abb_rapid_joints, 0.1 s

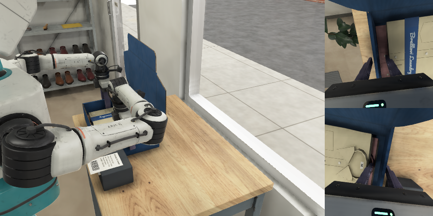R joints 76 3 -86 76 -109 90 92, 481 31 852, 8 -4 -100, -33 -94 1, 49. L joints 78 40 -83 58 -98 83 -1, 591 348 851, 2 0 -100, -33 -94 -1, 50. Torso joints 367. Base. Camera -54 -691 1513, 62 61 -49, 70 -71 0
T_ROB_R: MoveAbsJ [75.8,3.3,-86.2,76.3,-109.5,90.2,92.0], vmax, fine, tool0;
T_ROB_R: g_MoveTo 49.1;
T_ROB_L: MoveAbsJ [77.9,39.5,-83.1,58.0,-97.8,83.4,-0.9], vmax, fine, tool0;
T_ROB_L: g_MoveTo 49.6;
Set_torso [367.4];
Set_base [0.0,0.0,0.0];

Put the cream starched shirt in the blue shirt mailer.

T_ROB_R: MoveAbsJ [75.6,3.4,-86.3,76.4,-109.7,89.7,91.9], vmax, fine, tool0;
T_ROB_R: g_MoveTo 50.0;
T_ROB_L: MoveAbsJ [77.7,39.2,-83.0,57.7,-97.6,83.2,-1.0], vmax, fine, tool0;
T_ROB_L: g_MoveTo 49.9;
